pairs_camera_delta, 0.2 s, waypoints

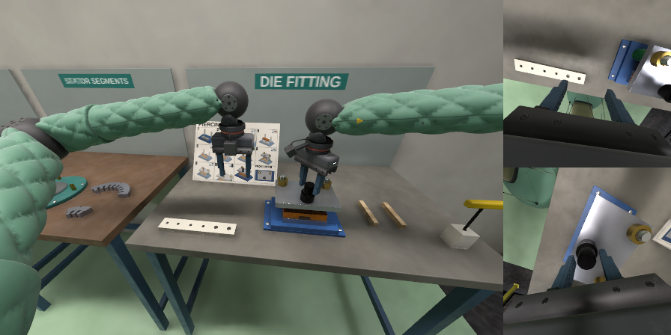R 178 57 517, 0 86 51, -53 -43 73, 44. L -51 15 519, 0 87 49, 99 5 -10, 70. Base. Camera 473, 0 -87 -49

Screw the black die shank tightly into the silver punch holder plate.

R: position x=+5 y=-21 z=-16 grip=+26 | L: position x=+0 y=+0 z=+0 | base forward=+0 left=+0 turn_left=+0.0
